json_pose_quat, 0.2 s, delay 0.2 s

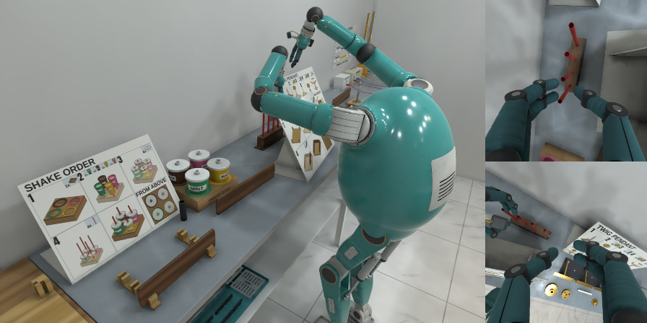R 595 -113 394, 43 3 -90, 66 -69 29, 22, tips 0 -21 146, 12 19 146, -12 19 146. L 577 41 238, 27 -11 -96, -91 -35 -22, 22, tips 0 20 145, 12 -19 146, -12 -19 146. Base. Camera -508 1096 722, 68 -55 -48, -63 -78 0
{"right": {"position": [0.595, -0.113, 0.394], "rotation": [0.073, 0.897, 0.384, 0.206], "gripper": 0.022, "thumb": [0.000, -0.021, 0.146], "index": [0.012, 0.019, 0.146], "middle": [-0.012, 0.019, 0.146]}, "left": {"position": [0.577, 0.041, 0.238], "rotation": [0.034, -0.808, 0.571, -0.141], "gripper": 0.022, "thumb": [0.000, 0.020, 0.145], "index": [0.012, -0.019, 0.146], "middle": [-0.012, -0.019, 0.146]}, "base": [0.000, 0.000, 0.000]}

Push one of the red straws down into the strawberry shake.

{"right": {"position": [0.595, -0.113, 0.393], "index": [0.012, 0.018, 0.146], "middle": [-0.012, 0.018, 0.146]}, "left": {"position": [0.591, 0.032, 0.206], "rotation": [0.029, -0.806, 0.575, -0.137]}}
